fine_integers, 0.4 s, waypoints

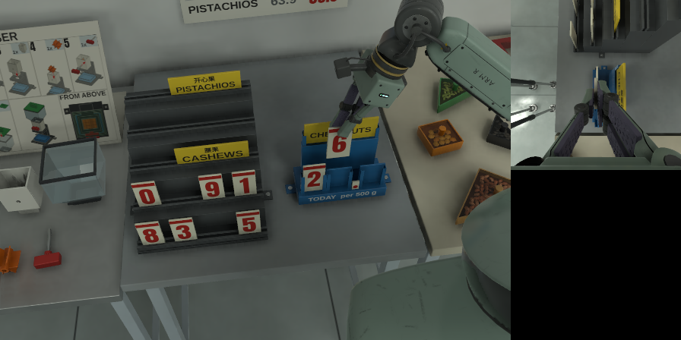R 646 56 224, 2 39 -92, 100 -4 0, 4. Base. Camera -4 275 945, 62 -4 -78, -14 -99 -5
64565,5581,22423,-20396,-19650,-4228,397,0,0,0

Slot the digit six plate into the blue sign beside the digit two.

64778,4747,21430,-20448,-19685,-4198,0,3,0,1
